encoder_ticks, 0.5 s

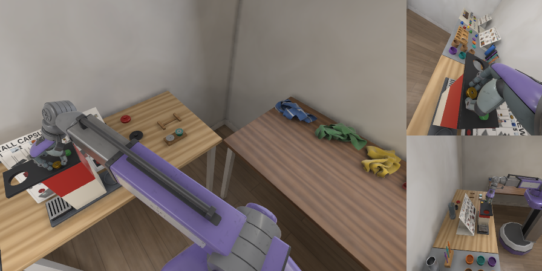R joints -24 99 136 29 -75 -52, 625 357 307, 0 0 -100, 28 96 0, 27, tips 15 26 122, 24 68 123, 6 68 123, -8 31 78, -18 32 70. Torso joints 717. Base. Camera 22 129 894, 55 -36 -75, -55 -84 0
1780,3169,136,2376,1197,1455,27,15,26,122,24,68,123,6,68,123,-8,31,78,-18,32,70,717,0,0,2048

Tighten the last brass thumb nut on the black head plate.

1761,3173,115,2296,1267,1624,6,16,35,120,23,62,122,6,63,122,-8,30,75,-17,31,67,717,0,0,2048
